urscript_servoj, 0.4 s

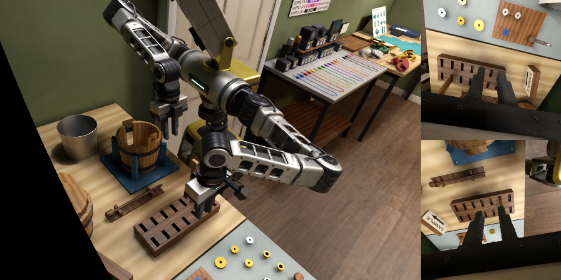R joints 127 3 -100 105 -54 67 -3, 280 94 276, -2 14 -99, -99 -13 1, 25. L joints 102 81 -85 112 -82 105 -52, 359 380 253, 0 0 -100, 99 10 0, 22. Torso joints 466. Base. Camera 706 707 864, -55 -55 -62, -78 61 14
servoj([2.2160, 0.0496, -1.7407, 1.8395, -0.9495, 1.1608, -0.0546]) # right
rq_move(196) # right
servoj([1.7827, 1.4099, -1.4875, 1.9595, -1.4227, 1.8302, -0.9002]) # left
rq_move(204) # left
set_torso([0.466])
set_base([0.000, 0.000, 0.0000])

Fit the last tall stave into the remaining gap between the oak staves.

servoj([2.2052, -0.2365, -1.7128, 1.6547, -0.9671, 1.0954, 0.0737]) # right
servoj([1.7823, 1.4122, -1.4861, 1.9602, -1.4240, 1.8271, -0.8968]) # left
